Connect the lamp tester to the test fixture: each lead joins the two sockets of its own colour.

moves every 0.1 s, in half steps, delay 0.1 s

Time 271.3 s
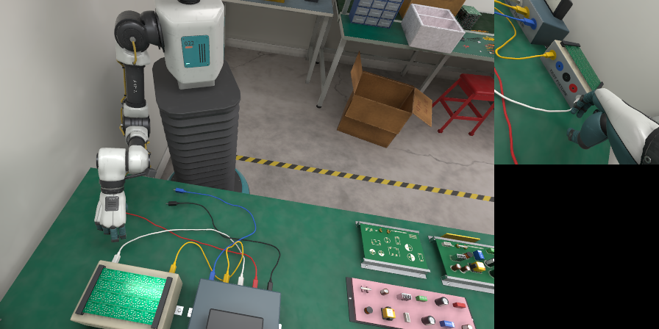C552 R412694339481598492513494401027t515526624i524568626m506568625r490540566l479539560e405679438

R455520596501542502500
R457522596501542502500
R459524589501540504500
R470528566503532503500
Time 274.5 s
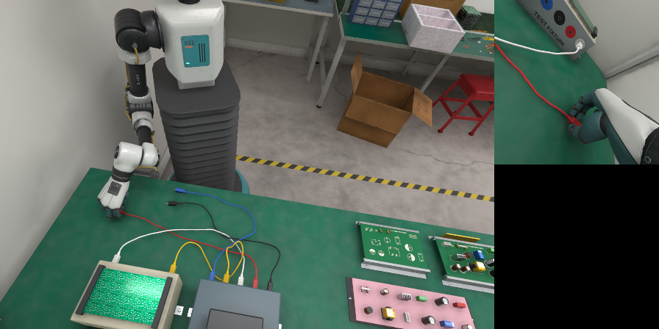C552 R400713360478597500476495403012t515533624i524560625m506560625r490540566l479539560e402680461

Rt507545474i496481492m499479489r500500497l501500497
Rt507545473i496479491m499478488r500500497
R502496499500498500500t505536480i497482493m500481490r500500497l501501497
R502484499500494500500t505538478i497478491m501480489r500500497
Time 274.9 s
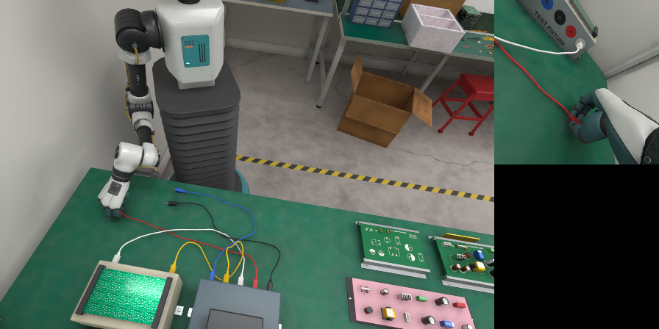C552 R400713361478597500476495403006t517539623i523561625m504558625r490540563l479539557e402680461

R501470497500488500500t503536479r500500497l500500498
R507454495503480501500t502530484i498481492m503484492r500500497l500500498
R514448493503474501500t500525488i500483494m501487494l500500498
R527454486502466499500t498523490i500484495m499489495r500501497l500501498
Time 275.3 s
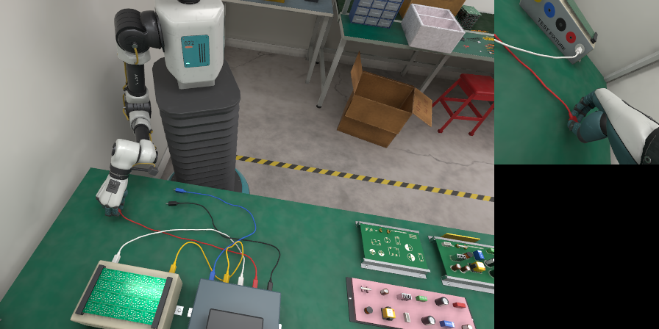C552 R400707360478597499486496401006t522539623i523562626m508557624r490540560l479540554e398679460

R538466480502462499500t496520492i498486496m497490496l500501498
R545476476504460499500t496518493i498488496m499491496
R548478475504460501500t497516495i498489497m500492497r499501499
R548480475504458501500t498514496i498491498m500493497l500501499
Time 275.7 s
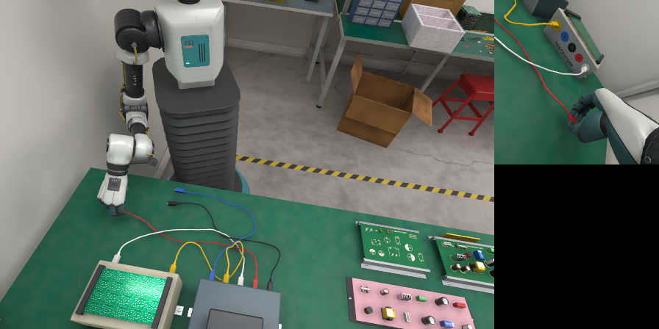C552 R407701356479598496511498401007t519537624i524561626m506557625r490541557l479541552e399680454

R549480476504458499500t498513496i498492498
R547480477504458499500t498510497i498494498m500495498r500501499
R546480475502460499500t498508497i499495498m500496498
R546478475502460499500t498506498i499496498m500497498r500501500
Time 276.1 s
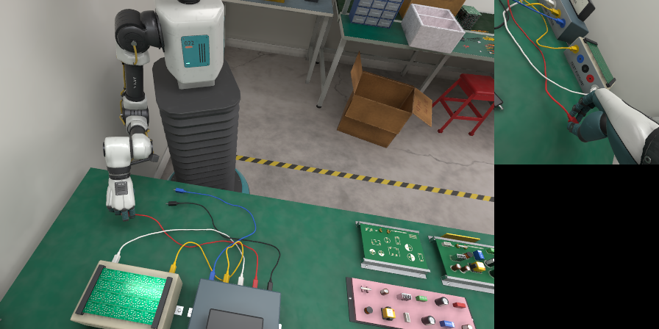C552 R416698350480598492538500407008t518536625i524561626m506558626r490542557l478542551e401680446

R546480475504460499500t498505499i500497499m500497499r500500502l501499502
R543480477504458499500r500500503
R536484477504458499500t500510497i499496499m500495498r500500502
R525488481504460499500t500509497r500501500
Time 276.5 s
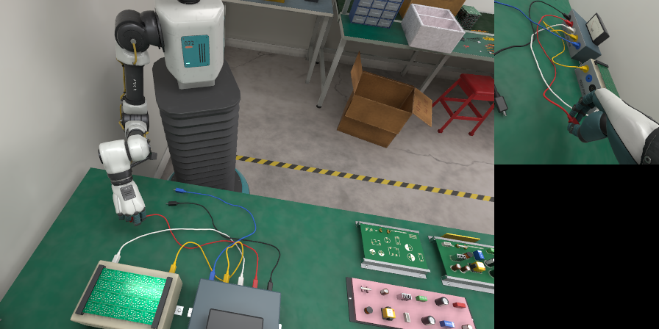C552 R424695345483598489562502421009t517535625i524560626m506558626r490542559l479541553e402679437

R514492480504460499500t500507497i499497499m500496498r500500499
R509494482502460499500t500505498i500498499r499500500
R506494481502458499500t500506498r500499501l500500501
R504494482504458501500t500510497i499496499m500495498
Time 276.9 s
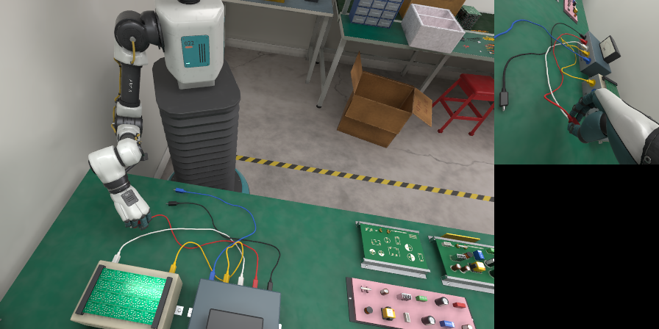C552 R427694341486598487581504441009t517535625i524560625m506558626r490542559l479541553e397675429

R503494480504458501500t501516495i498493498m500493497r500500499l501500500
R506494481504460499500t502520493i498491498m499490496r500501498l500501499
R506494481502460499500t501518494m499491496l500501498
R504494482502460499500i499491497r500501498
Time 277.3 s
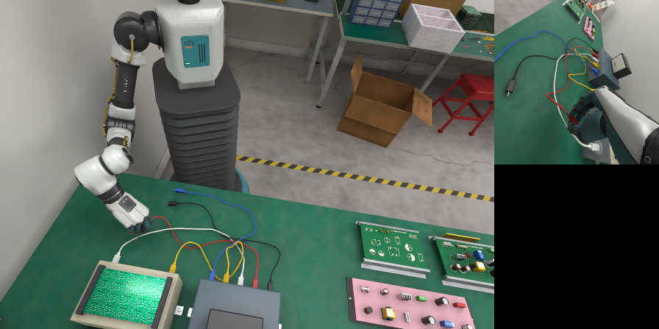C552 R428693337490599487594505466007t518537624i524560626m506558626r490542558l478541553e395671420

R504496482504460499500t500513496i499493498m500493497r500501498l500500498
R503498480504460499500t500509497i499495498m500495497
R503500478504462501500t500508498i499497499m500496498
R500504477503470501500t500506498r500500501l501500501
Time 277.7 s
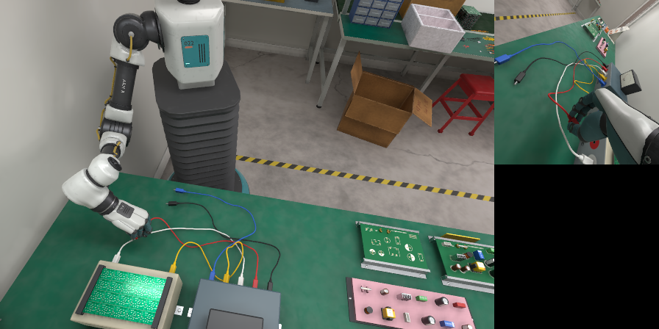C552 R428693332494599487600505493008t518536625i524560626m506558625r490543556l478541551e397666411

R501506478500480500500i499497499m500497499r500499502l501499502
R500504489500490500500r500499503
R501500497t500508498m500496499l500499502
Rt500510497i499496499m500495498l500500501
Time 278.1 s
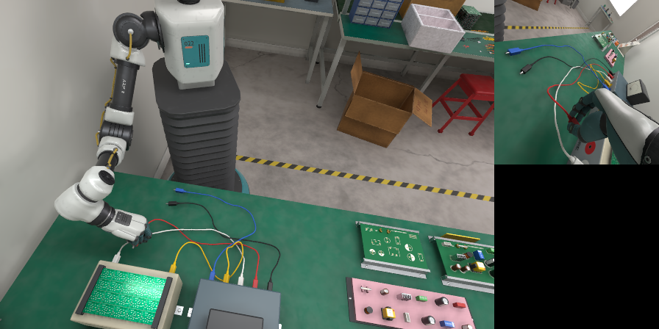C552 R428695329496599487600505506009t518535625i524561626m506558626r490542558l479541553e400664406

Rt500511496i499495498m500494497r500501498l500501499
hold
Rt500509497l500501498
Rt500512496i499494498
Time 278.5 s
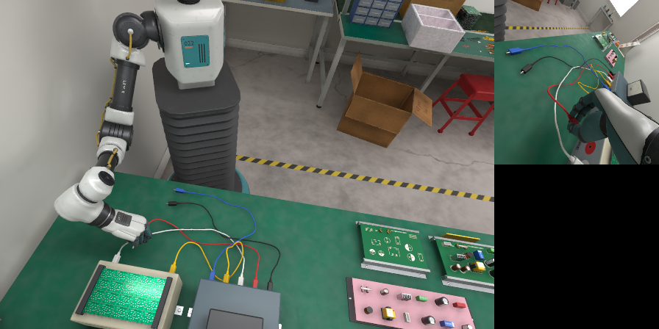C552 R428695329496599487600505505008t518536624i523560625m506557625r490543557l478541552e400664406

R501496504t501517494i499492497m500492496
Rt501519493i499491497m500491496r499500499
hold
Rt501519493
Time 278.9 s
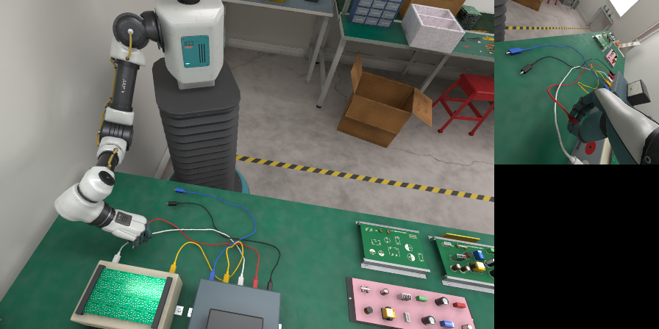C552 R428695329496599487600505505007t518536624i524560625m506557625r490543556l478542551e400664407

hold
hold
R496504482502488499500t500517494i498492498
R493512462506476500500
R494516451506476498500t500516494
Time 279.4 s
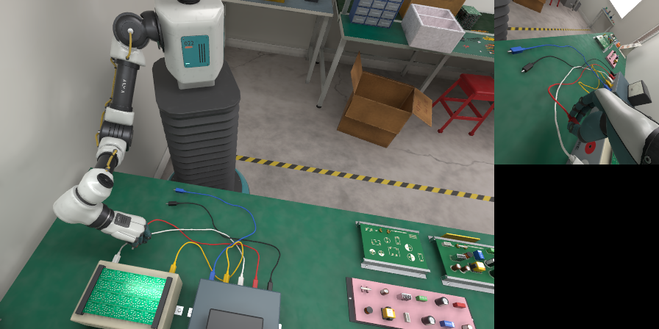C552 R427696326497599489599505513007t518536624i524560626m506557625r489543556l478542551e402661402

R496514459504486499500t500517494
R496506476500494500500
Rt500513496i499494498m500493497
Rt500512496m500494497
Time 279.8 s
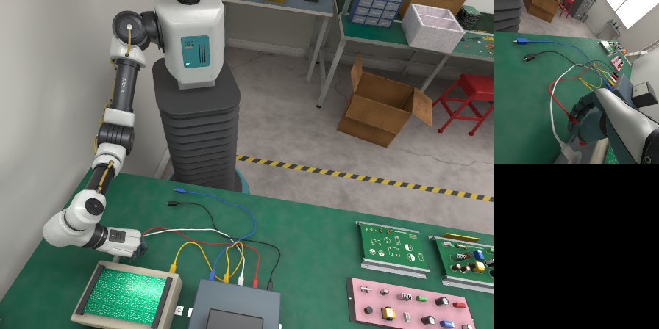C552 R426699320498600491598504520008t518536624i523560626m506557625r489543556l478542551e406655395

Rt500511496i500495498
Rt500511497
R503498497t499510497i499496499m499495498
R503498490496502501500t500512496i499495498m499494497
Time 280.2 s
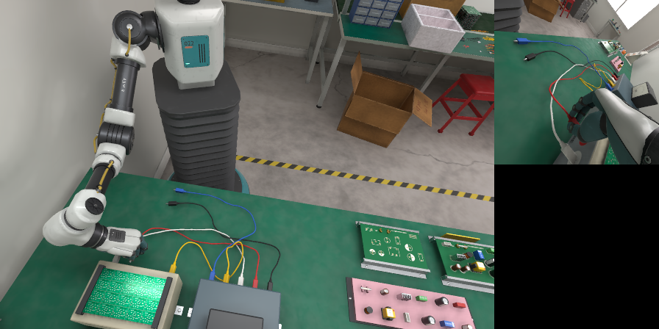C552 R426699320498600490598504519008t518536625i524560625m507557625r489543556l478542551e406655395

R503496484t500513495
R500496483498500501500t500513496
R498496484500498500500t500513496i499494499m500493497
R497496484500496500500t500517494i498492498m500491496
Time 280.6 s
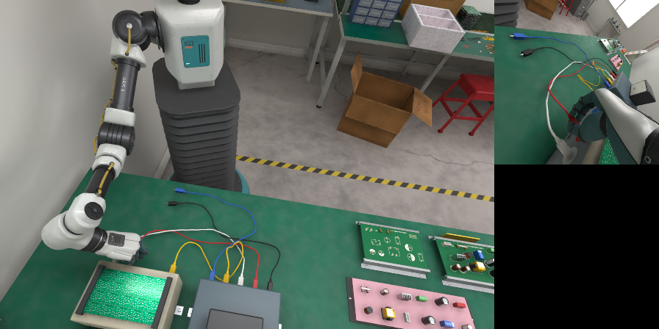C552 R426699316498599489598504519008t519536624i524561625m506558625r489543556l478542551e408652392

R498496488t500518493i498491497
Rt499517494m499490496
Rt498516494
hold
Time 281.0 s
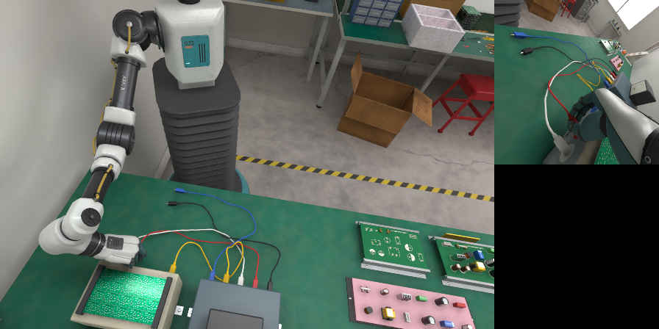C552 R426699315498599490598504521007t520538624i524562626m506558626r489543556l478542551e409650390

hold
R494494494494500502500
R492492490492500503500
R489492487494498502500t497514495i498489497m500490495
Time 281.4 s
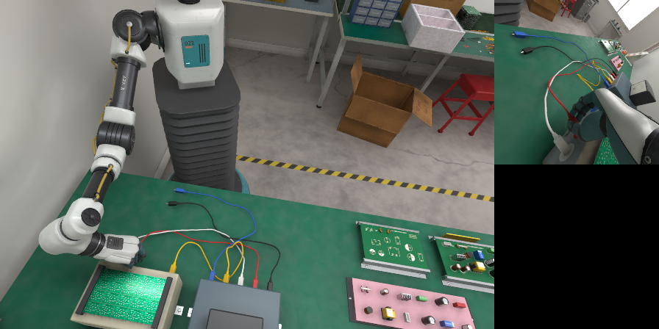C552 R426699315498599488598505521007t520538624i524562626m506558626r489543556l478542551e409650390

R490492484
R490492482t496512495i498490497
R490494484496500501500t496510496m499489495
Rm499491496
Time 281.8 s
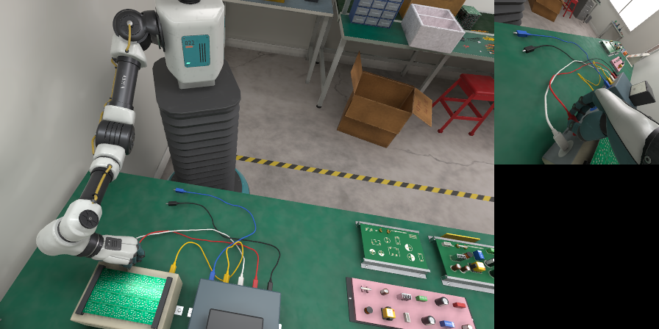C552 R425699314498599488597505523007t520540623i526564626m507560627r489543556l478542551e409648388

Rt496510496m499490495
Rt497513495i496486496m499488495
Rt497515494i496485495m499487494
Rt497517493i496483495m499485494
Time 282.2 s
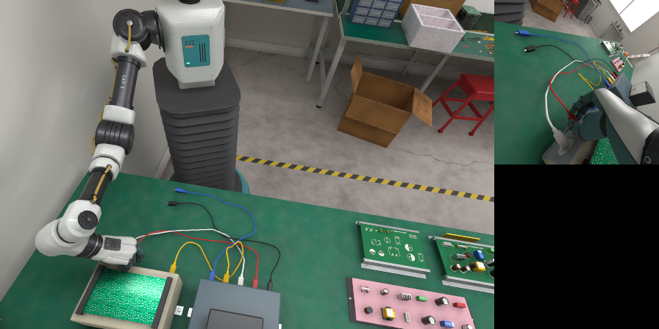C552 R425699314498599488597505524007t521541623i526565627m507561627r489543556l478542551e409648388

Rt497517493
R495494487496502506500
R495494485t497515494i496484495m499486494
R497494484t496512495i496485496m499487494
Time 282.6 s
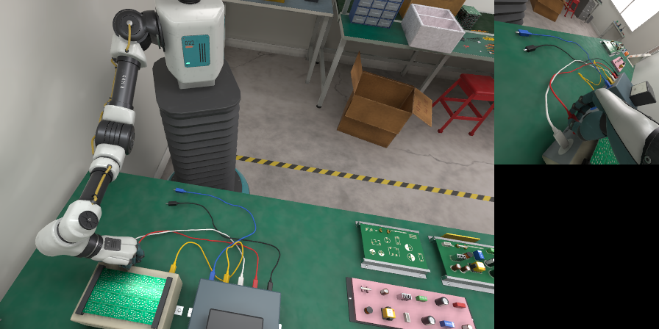C552 R425699313496599488597506524007t521542623i526566627m507562627r489543556l478542551e410648388

R495494485495504498500t496510496i496486496m499488495
R495494485495504493500t496508497i496487496m498489495
Rt495507497i496487496
R493494486496502501500t495505498i496488497m499490496
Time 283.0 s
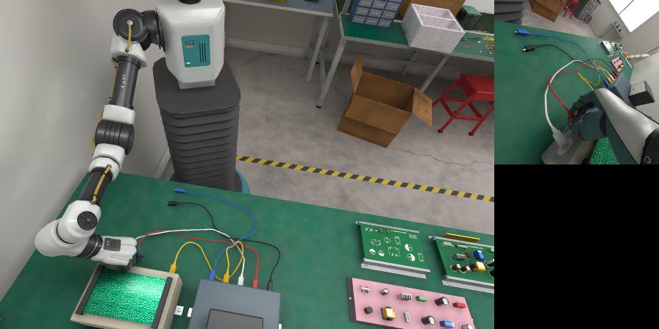C552 R425699313500599488597503523007t521542623i526567627m506562627r489543556l478542551e409647388

Rt495507497i496487496m500489495
Rt497513495i496485496m500487494
Rt497514494i496484495
Rt497516493i496484495m499486493
hold
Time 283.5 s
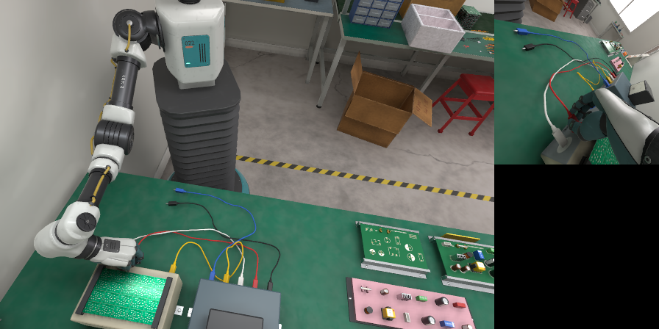C552 R424699312498599488597504523007t521542623i526566627m507561627r489543556l478542551e409647387

R495492493
R499494496496504501500i496483495m499485493
R502494499496506501500t498517493
R504494505496508501500
R507496508498508501500t498517493
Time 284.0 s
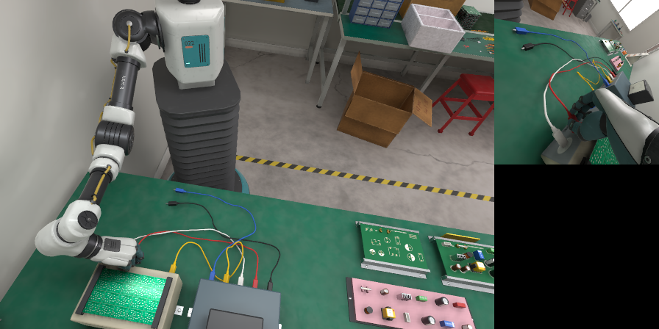C552 R425699313498599487598505521007t520541623i526564626m506560627r489543556l478542551e408649389

Rt498516493i497487496m499487494
Rt499514494i497489497m499490495
Rt499512495i498492497m500491496
Rt499512496i498493498m500492497
hold
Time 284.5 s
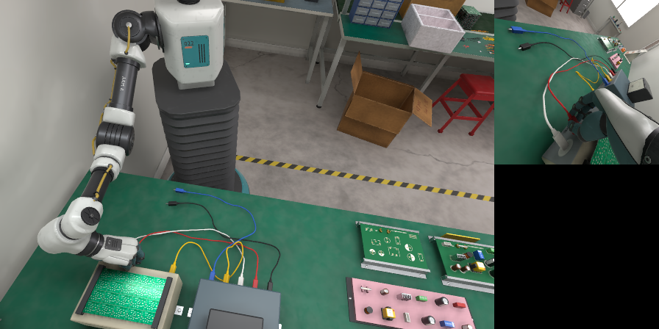C552 R425699313497599486598506519008t519538624i525563626m506559627r489543556l478542551e408651390

Rt500507498i499496499m500496498
R501496504t500501500i500500501m499500500
Rt500498500i500502500m500502500
Rt500496500i500504500m500504500
Rt499490500i500509499m500510499r500499502l500499501
Rt497488500i499507499m500508499r500499504l500500503
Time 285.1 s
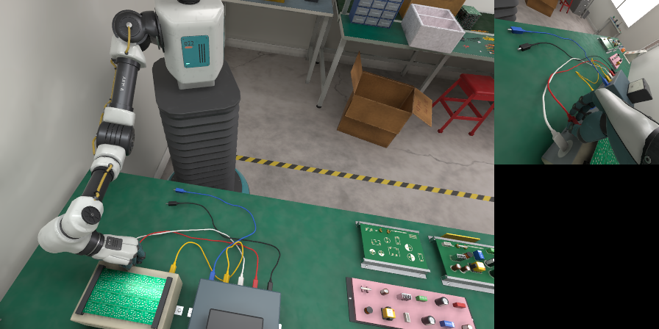C552 R425699313497599486598505519017t519534624i525567626m506564626r489543556l478541551e408651391

Rt497491500i499502499l501498505
Rt497496500r500499506l501499503
Rm501499500l501498504
Rr500499504
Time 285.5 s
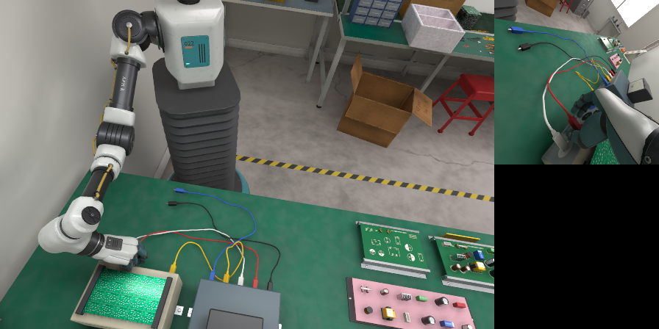C552 R425699313497599486598505519029t516525624i524569625m506569626r490541563l478540556e408651391

Ri500499500r500499503l501499503
Rr500500502
R502488506500502500500l500500502
R501476510498508501500
R502464518498516501500
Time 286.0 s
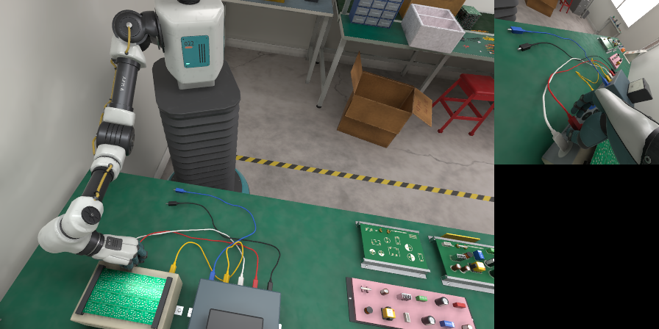C552 R425698314497599486598505518028t515525624i524568625m507568626r490541566l479539559e407652392

R502460529497526499500
R504466541497534499500
R502478548497538499500
R503486552497542499500
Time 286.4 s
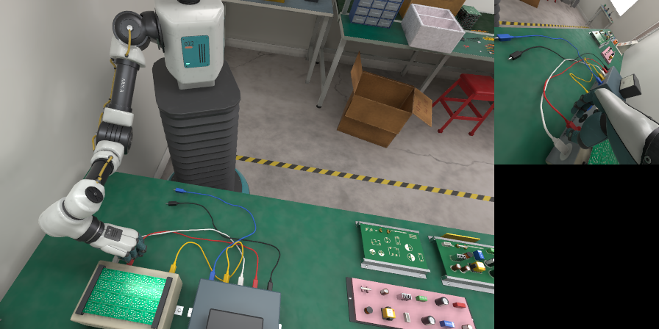C552 R426692319495599485600505500028t515525624i524568625m507568626r490541566l478539560e401661402

R502490554496542499500
R502490554496544499500
R502490554496544499500
R503490552497544499500
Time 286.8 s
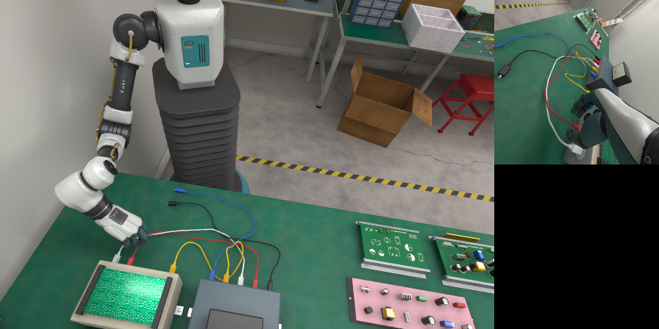C552 R426690328491598485597505475028t515525624i524568625m507568626r490541566l478539560e396667412

R503490552497542499500
R503490552497542499500
R501490552496542499500
R498494554498542501500
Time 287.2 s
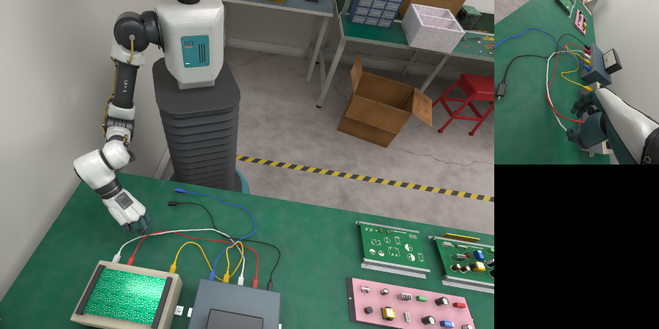C552 R426689339487598486583503445028t515525624i524568625m507568626r490541566l478539560e395674428

R488498555498542501500
R477502555498542501500
R467506556496542499500
R460508556496542501500
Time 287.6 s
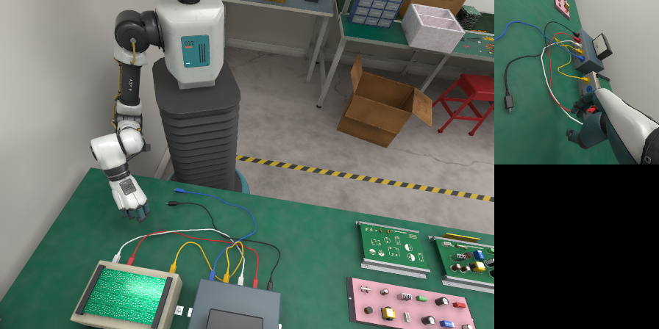C552 R423689350484598488564501424028t515525624i524568625m507568626r490541566l478539560e397678442

R460510556496542501500
R461510558498544501500
R461512558496544499500
R460510556496542499500
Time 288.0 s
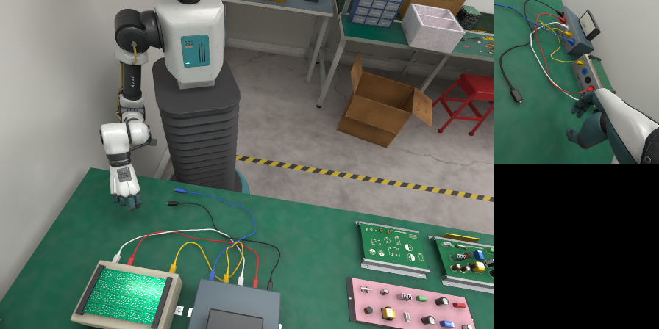C552 R415691361481598491540499408028t515525624i524568625m507568626r490541566l478539560e396679457

R459512557496542501500
R460510554498542501500
R460512556498544501500
R466512548498538501500
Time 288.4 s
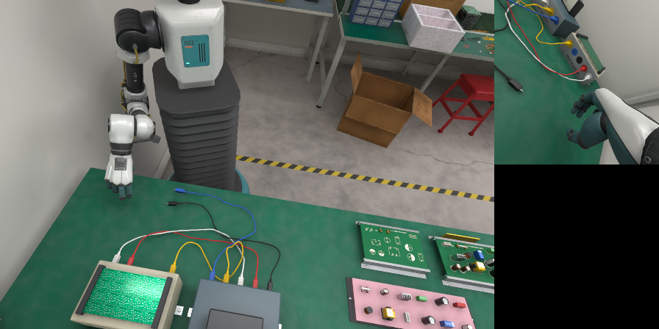C552 R407694372479598494512496401028t515525624i524568625m507568626r490541566l478539560e397678471

R475512536498530501500
R484508521498518501500
R494504508
hold
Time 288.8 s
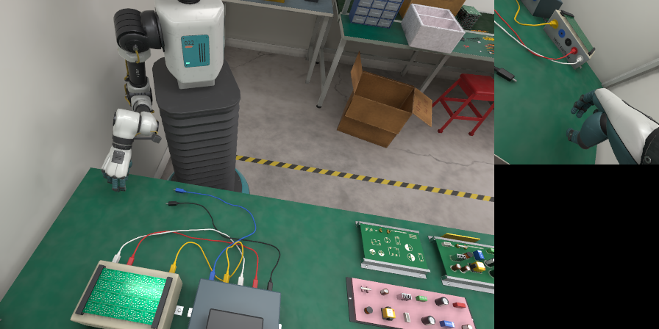C552 R403696379478598496495495400028t515525624i524568625m507568626r490541566l478539560e398676478

hold
hold
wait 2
R504498499
R503500497
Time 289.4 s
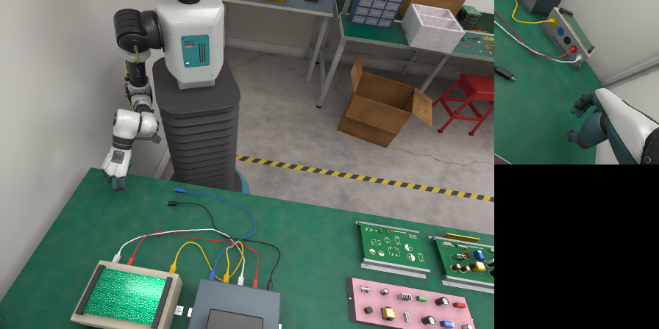C552 R403696379478598496494495400028t515525624i524568625m507568626r490541566l478539560e398676478

hold
hold
hold
B500501501
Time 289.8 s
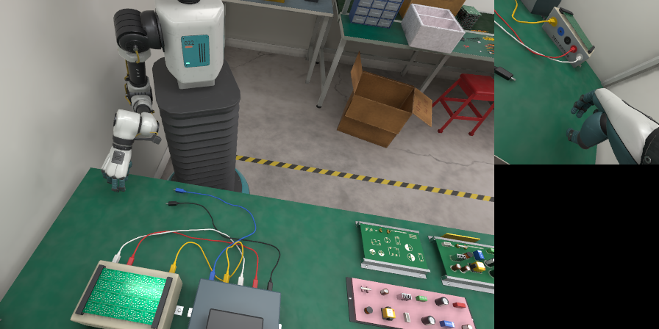C552 R403696379478598496494495400028t515525624i524568625m507568626r490541566l478539560e398676478

B503509507
B507523518
B511538530
R515494499501502502500 B513549538
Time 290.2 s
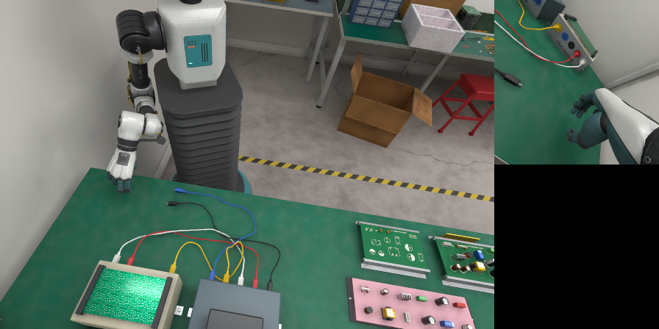C552 R414697376479598495499495400028t515525624i524568625m507568626r490541566l478539560e408677475

B514552541
B513546536
B510534527
B505518515
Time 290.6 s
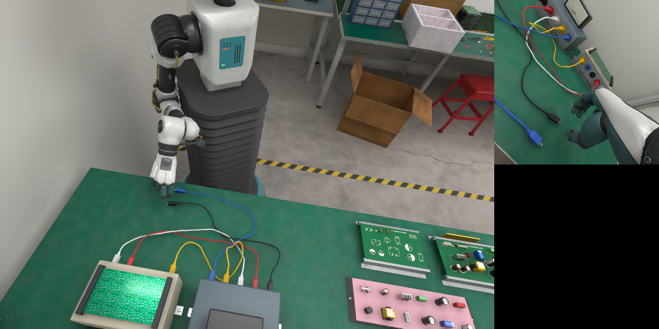C552 R447696373478597494508495400028t515525624i524568625m507568626r490541566l478539560e427676470

hold
hold
hold
hold
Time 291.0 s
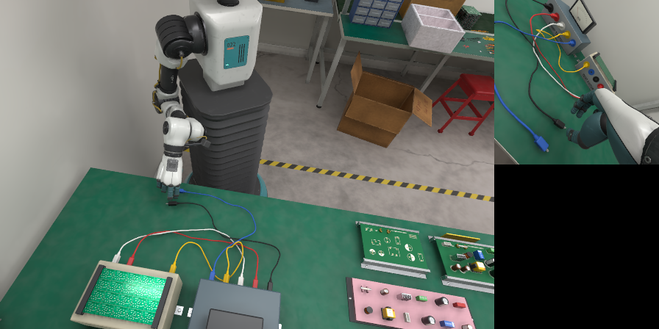C552 R446697373479598493509495401028t515525624i524568625m507568626r490541566l478539560e427676470

hold
hold
R504498499
hold
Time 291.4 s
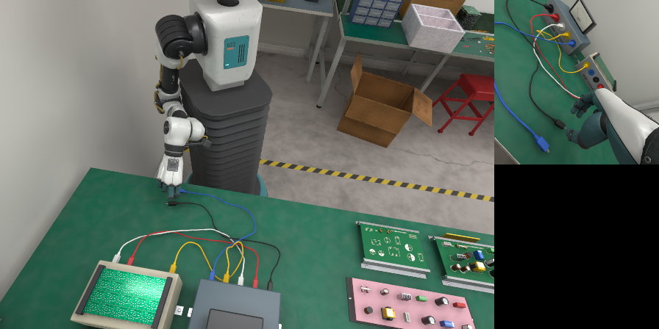C552 R448696373479597493509495401028t515525624i524568625m507568626r490541566l478539560e428676470

hold
hold
R502514498
R501532494
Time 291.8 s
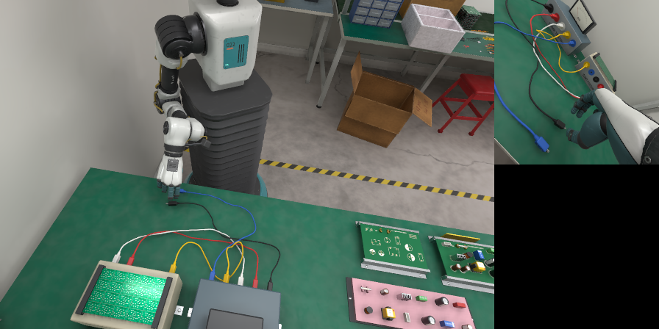C552 R447697373479598493509495401028t515525624i524568625m507568626r490541566l478539560e428676470

R496552491
R496560487
R496558491
R499548494
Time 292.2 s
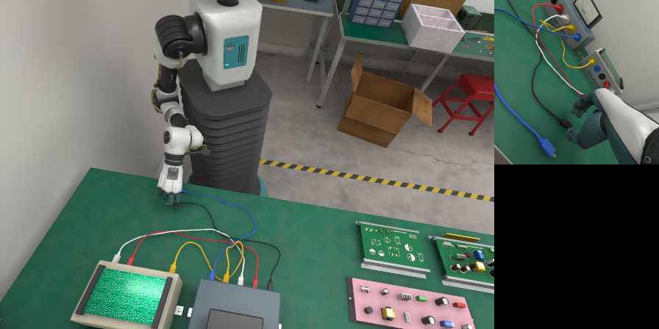C552 R446708371479597494509495401028t515525624i524568625m507568626r490541566l478539560e426675471

R502532498
R504520499
hold
hold
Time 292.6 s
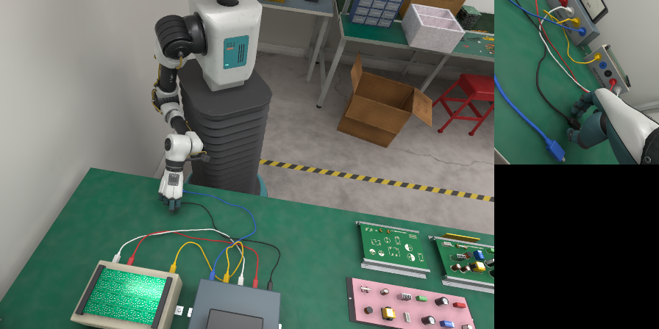C552 R446713370479597493509495401028t515525624i524568625m507568626r490541566l478539560e426675472

hold
R502500500500504500500t501506500i500494500m500494499
R502500502500506500500t500511500i500489500
Rm500494500
Rt501505500i500494500m500495500
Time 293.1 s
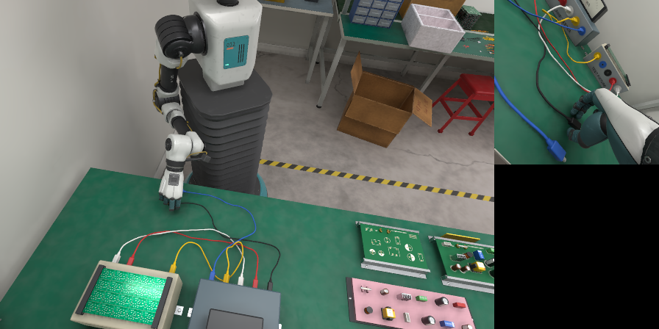C552 R446713370479598494507495400016t515531625i524562626m507563625r490541566l478539560e428676472

Rt500503500m500496501
Rt501509497i499494498m499496498l501500499
Rt503528488i497486494m499489494r500500498l501501498
Rt506540478i496479491m499483490r500500497l501501497
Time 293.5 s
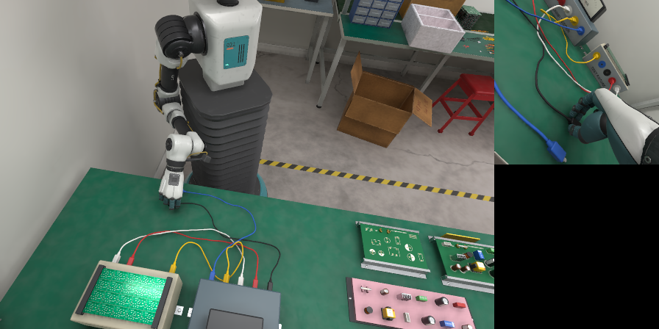C552 R446713370479598493506495400010t515535624i524559626m506560625r490541566l479539559e428676472

Rt505535482i496481492m499484492
R502498502i495481492r500500497l501500497
R502484500500492502500t505532484i493484493r500500497
R502468498502484502500t505529487i496484494m499485493l500500498
